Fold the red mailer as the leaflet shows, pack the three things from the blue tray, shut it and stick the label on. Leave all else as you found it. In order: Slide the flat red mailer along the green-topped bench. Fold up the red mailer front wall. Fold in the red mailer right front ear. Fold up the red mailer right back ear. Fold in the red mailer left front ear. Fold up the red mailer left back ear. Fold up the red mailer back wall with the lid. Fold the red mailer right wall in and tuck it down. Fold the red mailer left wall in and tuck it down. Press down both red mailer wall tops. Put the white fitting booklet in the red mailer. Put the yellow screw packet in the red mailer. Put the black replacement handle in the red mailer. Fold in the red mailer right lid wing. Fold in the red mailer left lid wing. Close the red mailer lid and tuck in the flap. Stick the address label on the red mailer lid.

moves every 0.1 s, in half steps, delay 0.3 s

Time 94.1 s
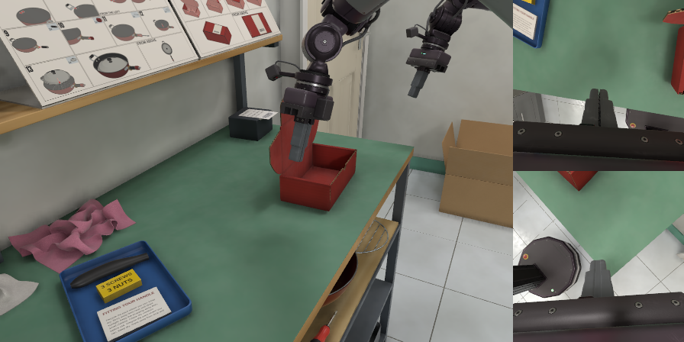C526 R608586535462589477463508593000e706535533 L515583428476594475556535575001e554490380

R471498448 L470510440503530495540
R477498457 L466512424505536495540
R491496482 L467510426505536495540
R501498498500500500500 L471510433505534495540
L472510437505534495540e497530416
L469510434503536495540e494546412
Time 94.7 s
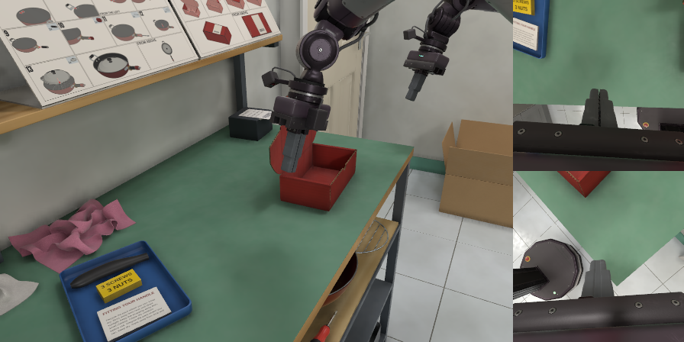C526 R604587527462590478463508593000e704533534 L509585416474595482572531562007e553492362

L468512430503536495540e497556416
L468512430505534495540e503556424
L468510430505534495540e508554431
L468508432503536495534e509550443
L468510432503536495500e510548454
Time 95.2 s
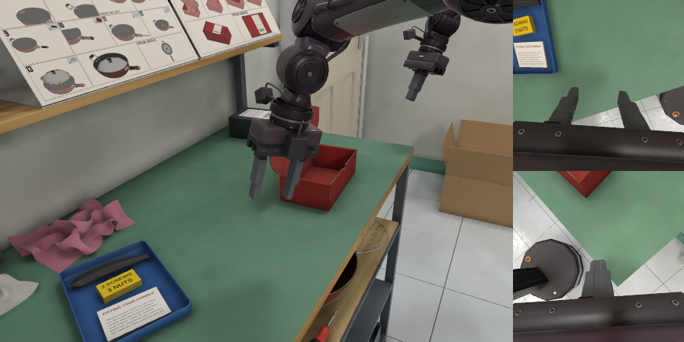C526 R604587528462590477463508593000e704533534 L500588399476597495590525536069e554504338

L468512432502536493500e510544462
L468510432503536495500
L468510432503534495500
L469508434503534495500e501522489
L471510433503536495500e495520497
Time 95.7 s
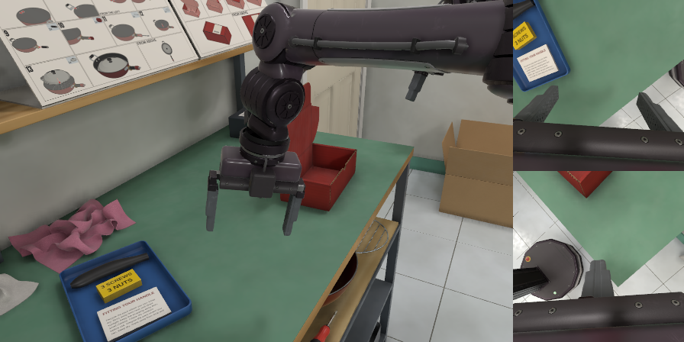C526 R604587528462590477463508593000e704533534 L492591382481598505598519507110e556515326

L472510439503534495500e493514504
L483504461501520498500
hold
hold
L504496501500500500500
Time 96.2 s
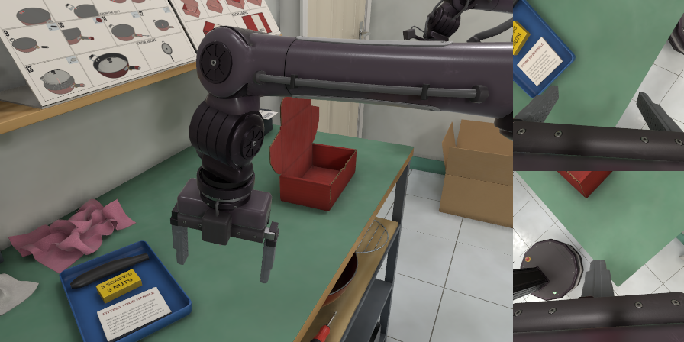C526 R604587527462590477463508593000e704533534 L483594364489599513596514476110e557521323

hold
hold
hold
hold
L503498503
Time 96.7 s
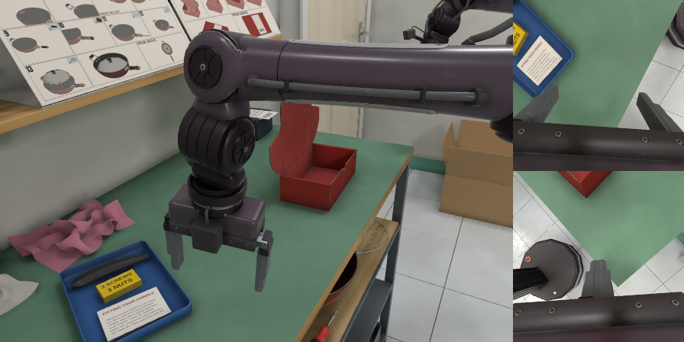C526 R604587528462590477463508593000e704533534 L482594362490599514595513473110e557521323

R502500501 L503500503
hold
hold
R502498499
hold
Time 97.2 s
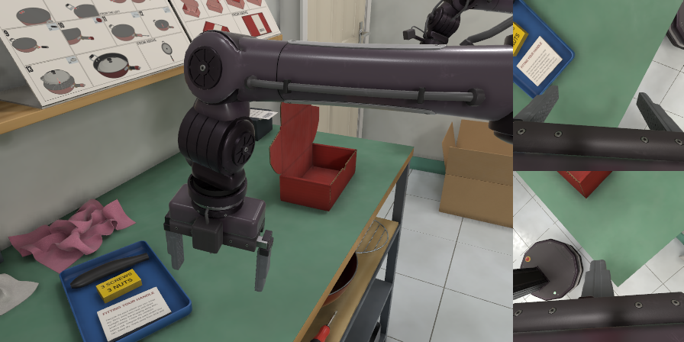C526 R604587528462590477463508593000e704533534 L482595362490599514595513473110e557521323

B501503497
B504512491
B509525481
B514537472
B519547465
B521553461
B521555459
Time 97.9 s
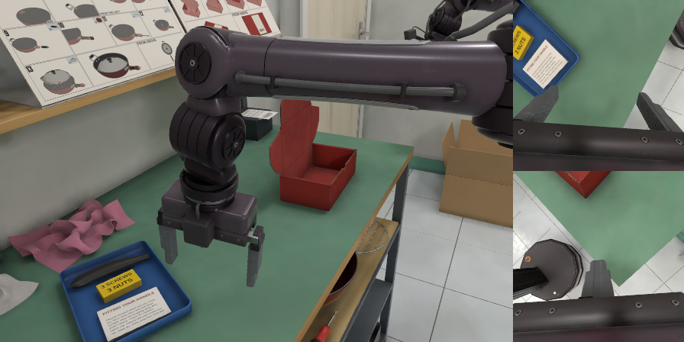C526 R604587527461589478466508594000e703533530 L478593365490599514594514470110e550521323

B521553460
B519547463
B515539469
B511528478
B506516488
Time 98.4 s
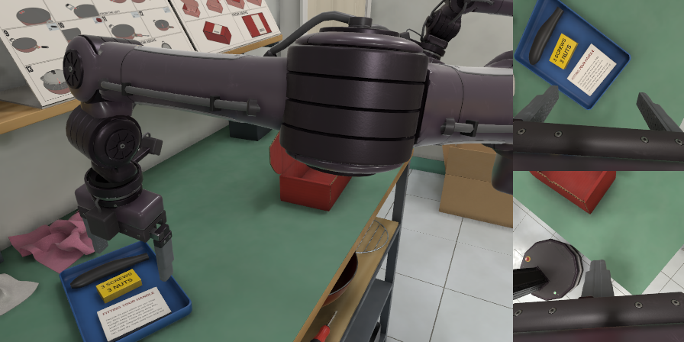C526 R594586514458590485481508598000e693533500 L444595374493599516589513455110e507521323

hold
hold
hold
hold
hold
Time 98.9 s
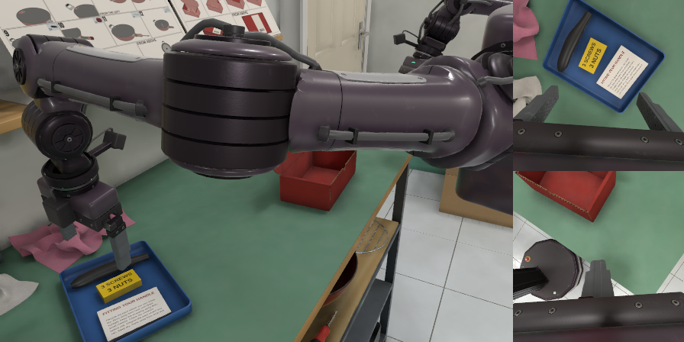C526 R591587511458590488487508599000e691533493 L433595380494599516586513450110e496521324

hold
hold
hold
hold
hold
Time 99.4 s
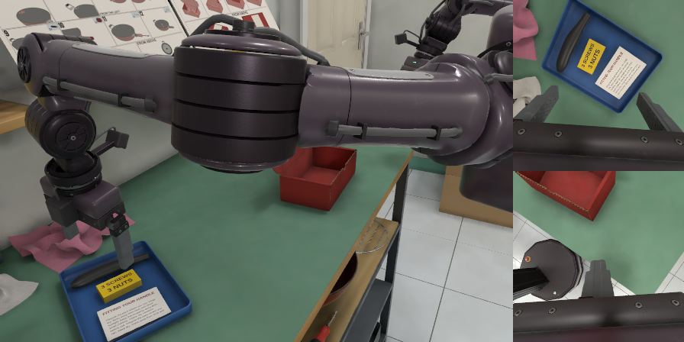C526 R592587511458590487487508599000e690533493 L434595380494599516586513450110e496521324

L509516495495512504473
L514536492491526505500
L518542491490532507500
L518540491488530508500
L518540491488530508500e498516499
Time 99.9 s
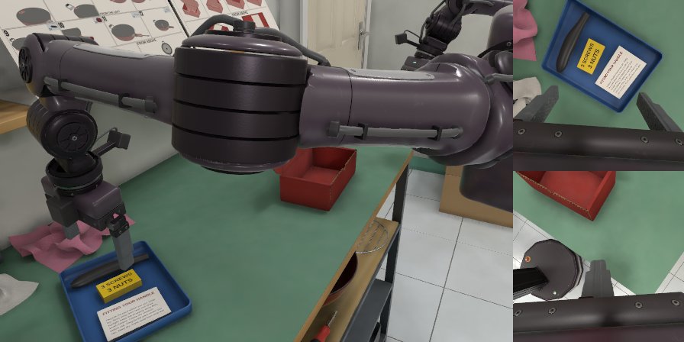C526 R592587511457590487487508599000e691533493 L435596380494599514584513447110e497522324

L519540493490530507500e497524497
L518540491490530507500e499518496
L516536491490528507500e498510501
L511522495493518504500
hold
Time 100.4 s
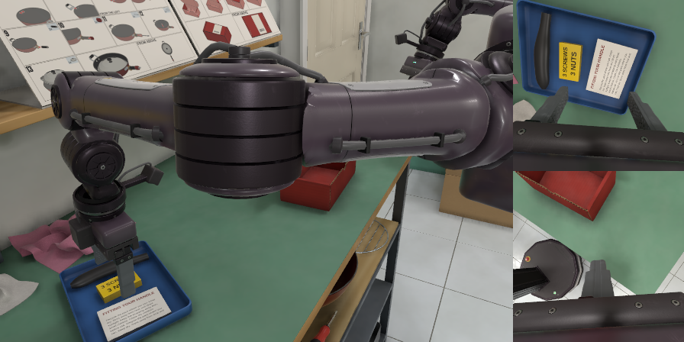C526 R592587511458590487487508599000e691533493 L439608378490599506564511424083e497526322

hold
hold
hold
hold
L501498498
hold
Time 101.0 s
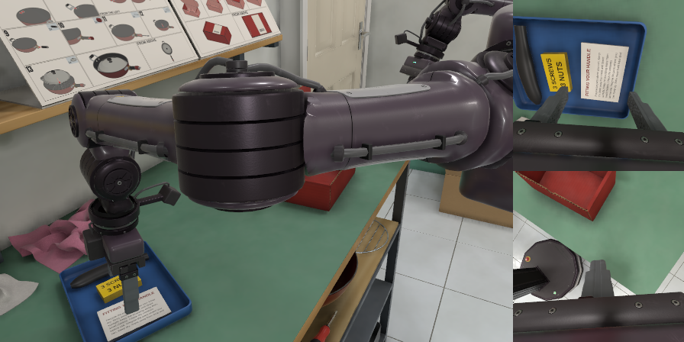C526 R592587511458590487487508599000e691533493 L441613377488599502553508415083e497528321

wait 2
L507520504499500490500
L512542507497500482500
L512556507498500484500
L509556504499500490500e485518533
L506542500e490520522
L504522499499500498500
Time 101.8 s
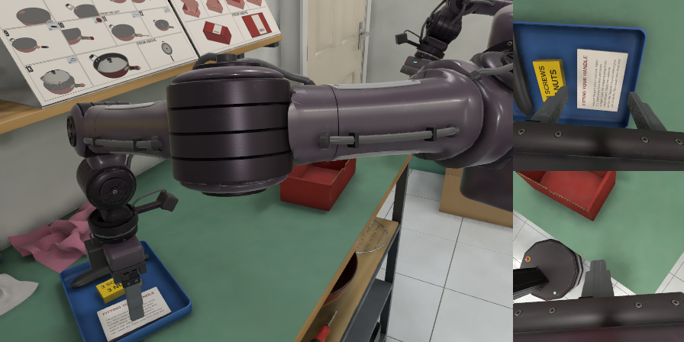C526 R592587511458590487487508599000e690533493 L442621378498600501553502415083e494528328

L501506498
hold
L501504498
L502504499500500500495
hold
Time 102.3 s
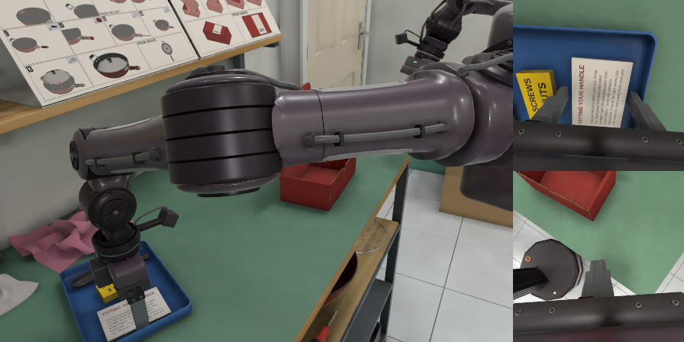C526 R592587511457590487487508599000e691533493 L443627378500600500553500415083e492530330

hold
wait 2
L500504500502500501495
hold
L503504495500500500495
hold
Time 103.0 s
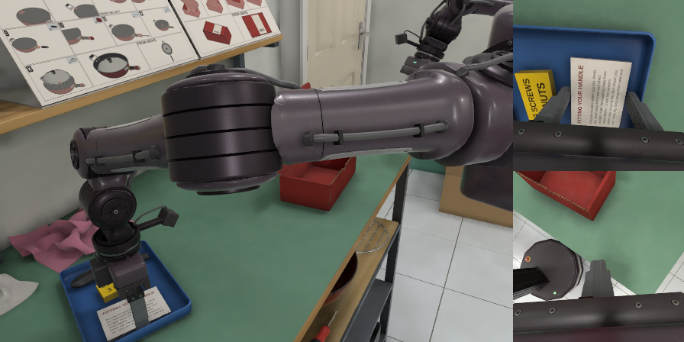C526 R592587511457590487487508599000e690533493 L443627379500600500553500415074e492530330

hold
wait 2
L503492495
L503474497
L505438505
L513408511501498502500
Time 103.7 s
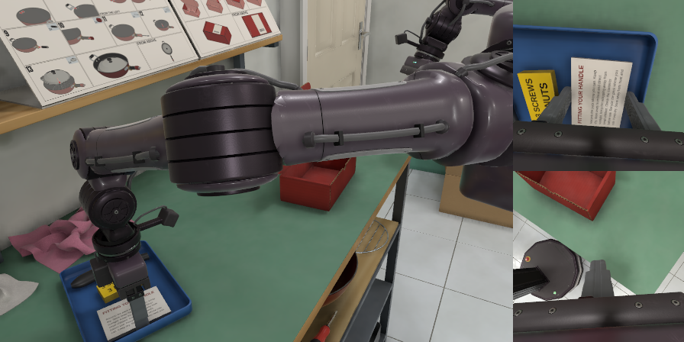C526 R592587511458590487487508599000e691533493 L443627378500600500553500415073e493530330

L529404529501494504500
L548418545501490504500
L563440555501488504500e502482501
L575462560504488505500e502482501
L585480559505488505500e501492502
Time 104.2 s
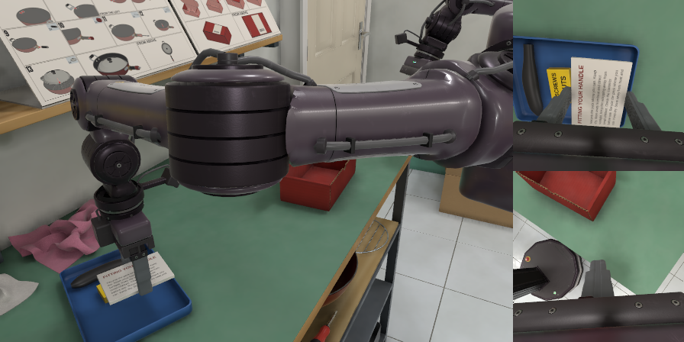C526 R592586511457590487487508599000e691533493 L447608383498600501556502417073e494527326

L591492555508486506500e499496504
L591498555508486506500e496494514
L591498557508486506500e493486525
L591500557507486502500e490478538
L592498559504488501500e488466553
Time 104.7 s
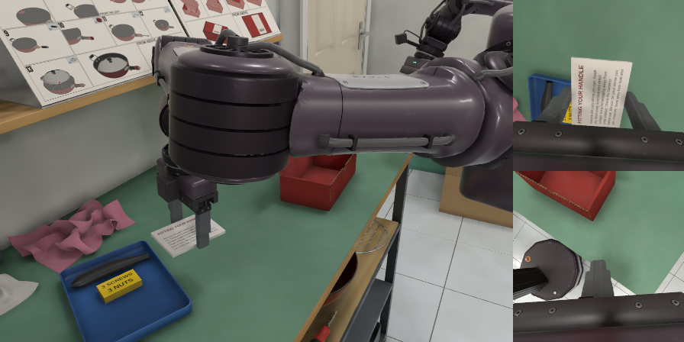C526 R592587511458590487487508599000e690533493 L469601399491599505565509425073e495524325

L591498557503488497500e489462565
L591498557503486495500
L591498557503486495500
L592498559503486495500e502458589
L583500566501486496500e510454601
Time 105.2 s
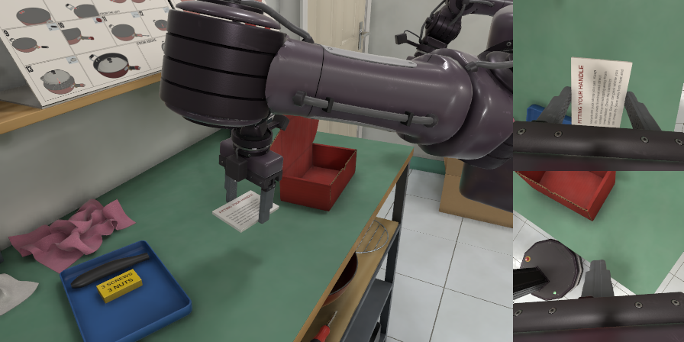C526 R592587511458590487487508599000e690533493 L493601415489599508574514434073e493517337

L575502572501486496500e512476607
L563506582499488496500e515492612
L552508589497488497500e524498614
L549508592497488497500e532504612
L547508591497488497500e538510606
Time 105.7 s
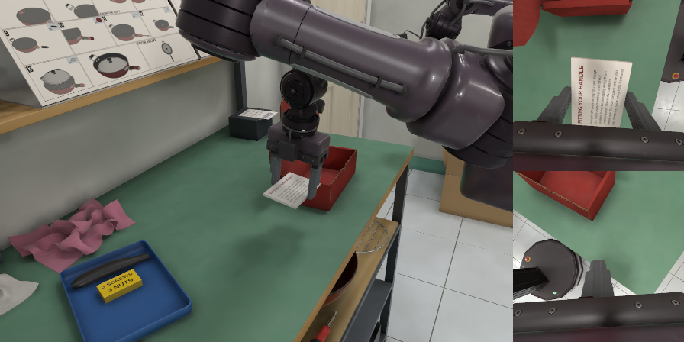C526 R592587511457590487487508599000e690533493 L517601437491599506583511446073e494508369

L543506594499492498500e544512598
L541506594499496498500e553512591
L537504595502498499500e560512587
L533508595
L527528582501500498500
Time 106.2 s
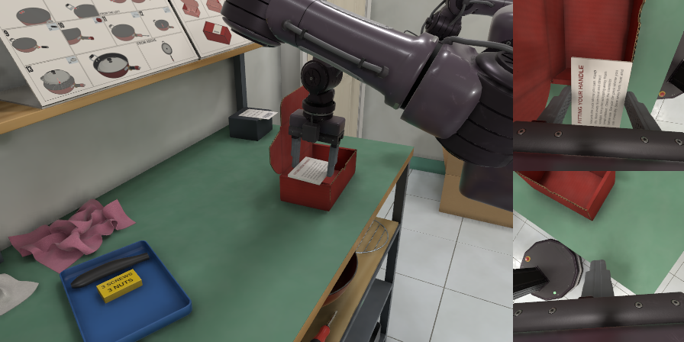C526 R592587511457590487487508599000e691533493 L530604464494600502588507453073e506510398

L522552562499500496500
L510578535498500494500
L502592508498500494500
L496574495499500496500
L498544494
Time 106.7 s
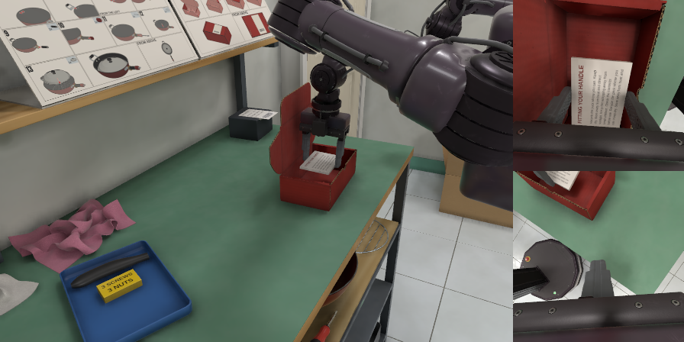C526 R593587511457590487487508599000e690533493 L537612483496600502588504453073e518516413

L499522496
L501510496500500500510
L501504496500500500506
hold
hold
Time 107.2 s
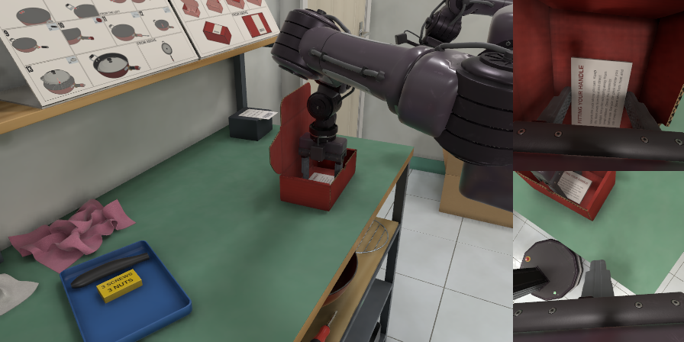C526 R592587511457590487487508599000e691533493 L536627484498600501588502453073e519527417

hold
hold
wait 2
L501458496503500503500
L500412494504500507500
L497392488504500507500
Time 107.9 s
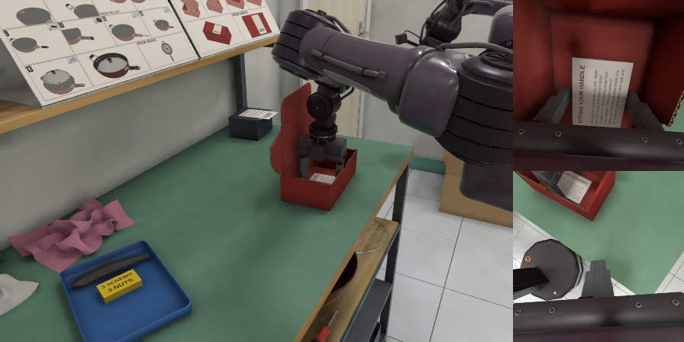C526 R592587511457590487487508599000e690533493 L536627484499600500588501453079e519527417

L493400475504500505500e497430476
L480430445501500504500e479434456
L470464415e452456435
L463482400e441476425
L462486396500500500472e444484420
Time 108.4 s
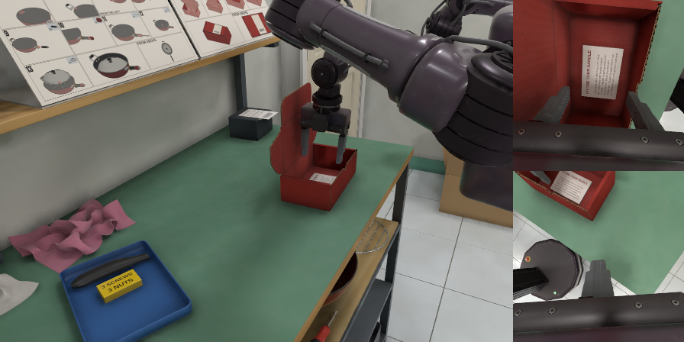C526 R593587511457590487487508599000e691533493 L535604478493600503588508453079e515511409

L462490396500502500500e449490415
L461492401500504500500e457492414
L458496402501506502500
L452498403501510502500
L446500405502512501500
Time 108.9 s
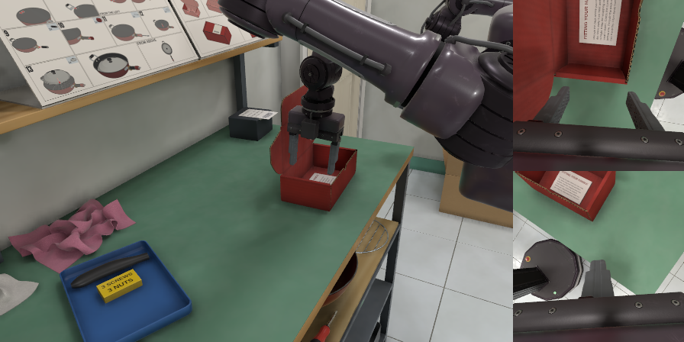C526 R592587511457590487487508599000e690533493 L526601453493600504588508452079e502506390

L439500411503512503500e481508397
L425500428501510504500
L412498446497510505500
L403500457496510507500
L399502460498510507500e501512452
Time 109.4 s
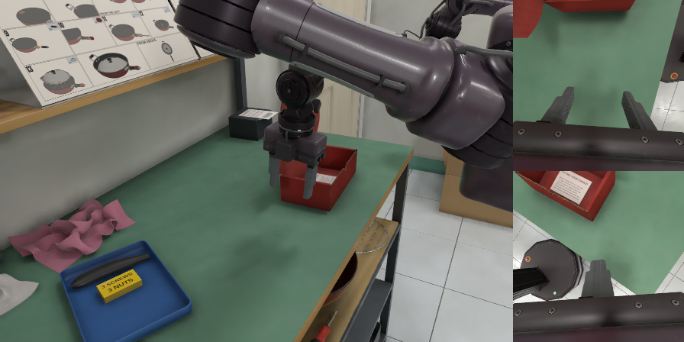C526 R592587511457590487487508599000e691533493 L511600429492599507582511444059e494507361

L399500460497510505500e502510456
L399498460497510505500e502510462
L401500459497510505500
L402500461499510502500
L402500461498510501500
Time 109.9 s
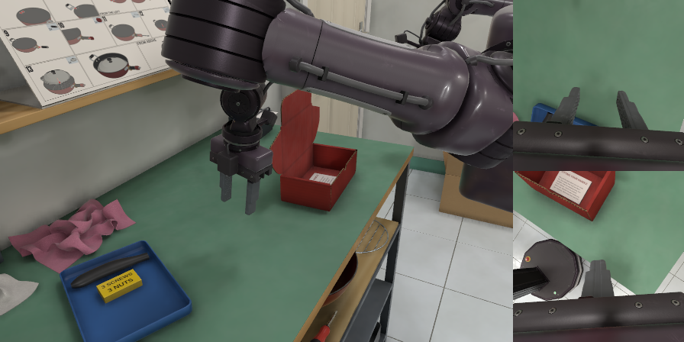C526 R592587511457590487487508599000e691533493 L481601416488599506575513435051e493512341

L402500461496510499500
L402500463496510499500
L402502463496510499500
L407514458498510501500
L415528456499510502500e489530513
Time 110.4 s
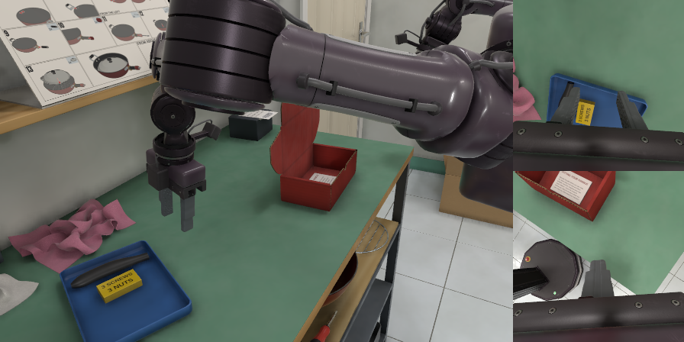C526 R592587511457590487487508599000e691533493 L456601407489599504569511429051e493514337

L428548450499510502500e486544510
L443560452499508502500e489544505
L467540470
L491512490501502502500
hold
